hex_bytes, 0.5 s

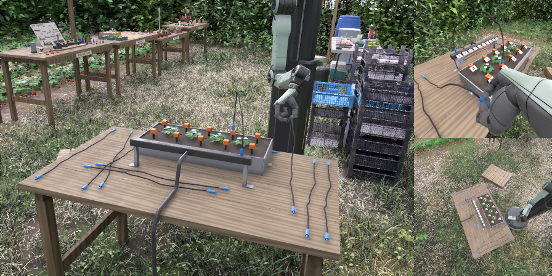R 405 570 1627, 21 83 -51, -98 17 -12, 0, tips 22 44 127, 25 67 130, 8 54 76, -13 52 67. Base. Camera 1507, 1 38 93, 100 -3 0

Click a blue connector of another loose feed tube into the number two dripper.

960C0B60A95CAAE5FDFFF800800800800800800800800800800800800800800800
